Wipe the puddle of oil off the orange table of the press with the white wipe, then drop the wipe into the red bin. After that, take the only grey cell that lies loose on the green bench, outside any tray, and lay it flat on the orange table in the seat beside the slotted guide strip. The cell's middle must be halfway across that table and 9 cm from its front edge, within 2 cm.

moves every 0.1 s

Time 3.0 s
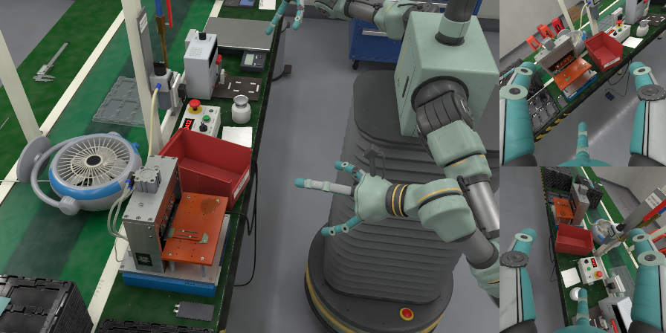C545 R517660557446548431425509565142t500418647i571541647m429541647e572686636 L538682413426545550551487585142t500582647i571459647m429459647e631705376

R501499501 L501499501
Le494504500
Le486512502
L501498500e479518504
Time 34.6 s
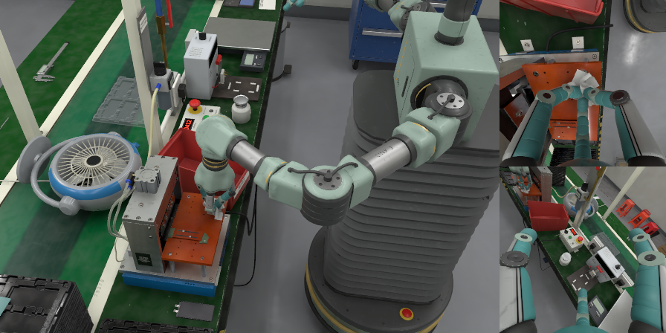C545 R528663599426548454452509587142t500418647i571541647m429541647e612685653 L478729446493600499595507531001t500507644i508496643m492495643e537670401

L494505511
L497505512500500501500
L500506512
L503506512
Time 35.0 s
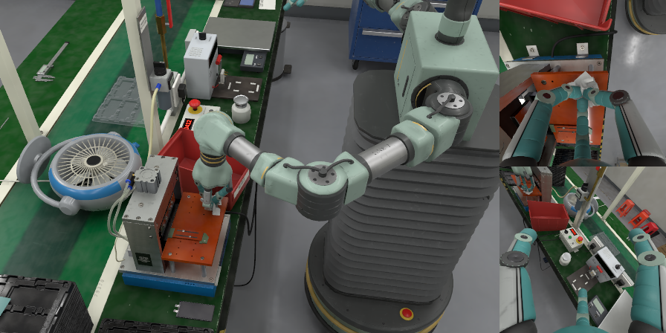C545 R528663599426548454451509587142t500418647i571541647m429541647e612685653 L477730450492600499595508531001t500507643i508495643m492495642e535670404

L506505512
L509504511
L512504509
L513504503
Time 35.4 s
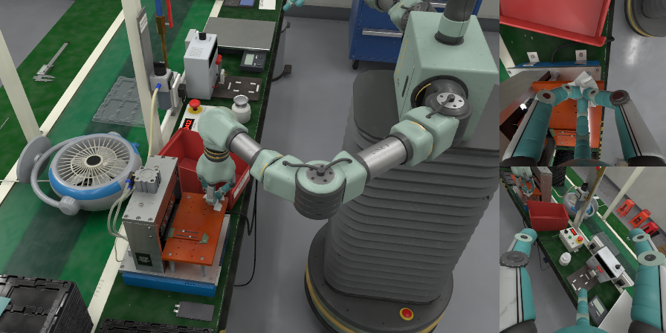C545 R528663599426548454452509587142t500418647i571541647m429541647e612685653 L479730454492600499595508531001t500507643i508495643m492495642e534670405

L514505498
L513504493
L511504489
L507505486
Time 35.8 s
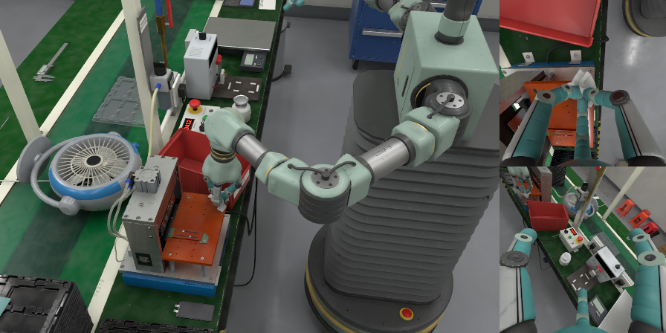C545 R528663599426548454452509587142t500418647i571541647m429541647e612685653 L483730453492600500595508531001t500507643i508495643m492495643e536670403

L504505484
L501504484
L498504484
L495504485
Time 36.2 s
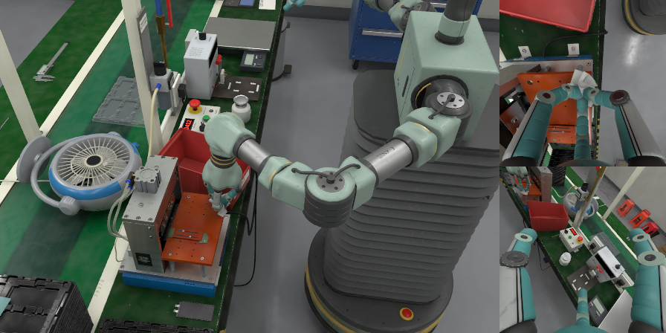C545 R528663599426548454451509587142t500418647i571541647m429541647e612685653 L482730448492600500595507531001t500507643i508496643m492495643e538670400

L492504487
L491503492
L489503496
L490503502
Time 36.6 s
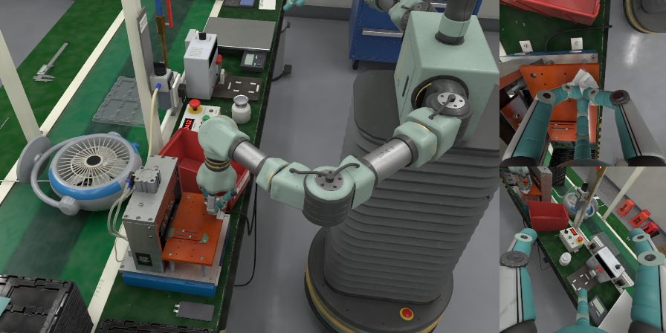C545 R528663599426548454451509587142t500418647i571541647m429541647e611685653 L480730446493600500595507531001t500507644i508496643m492495643e538670401

L491503506
L495503510
L498503511
L502503512
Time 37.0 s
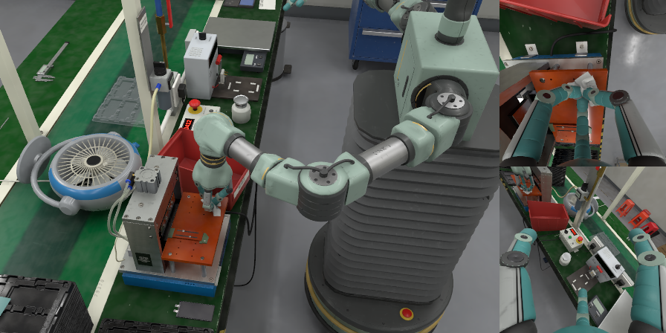C545 R528663599426548454452509587142t500418647i571541647m429541647e612685653 L477730449493600499595507531001t500507643i508496643m492495643e535670404

L505503512
L508503510
L510503508
L511504504
